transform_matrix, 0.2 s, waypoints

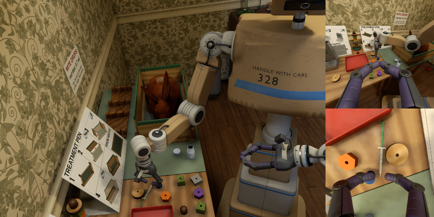R 393 -468 37, 0 0 -100, -2 -100 0, 20, tips 0 -19 130, 0 18 131. L 385 -88 339, -4 -93 -36, -99 -2 15, 0, tips 0 7 146, 0 -6 146. Base. Camera 964 -30 984, -69 -39 -61, -40 91 -12
right matrix: 1.000 -0.015 -0.002 0.393 -0.015 -1.000 -0.003 -0.468 -0.002 0.003 -1.000 0.037; gripper: 0.020; thumb: 0.000 -0.019 0.130; index: 0.000 0.018 0.131
left matrix: 0.145 -0.989 -0.037 0.385 -0.364 -0.019 -0.931 -0.088 0.920 0.149 -0.363 0.339; gripper: 0.000; thumb: 0.000 0.007 0.146; index: 0.000 -0.006 0.146
base: 0.000 0.000 0.000

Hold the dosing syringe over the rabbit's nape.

right matrix: 1.000 -0.015 -0.002 0.393 -0.015 -1.000 -0.003 -0.469 -0.002 0.003 -1.000 0.035
left matrix: 0.145 -0.989 -0.037 0.385 -0.365 -0.019 -0.931 -0.088 0.920 0.149 -0.363 0.339; thumb: 0.000 0.004 0.145; index: 0.000 -0.003 0.145
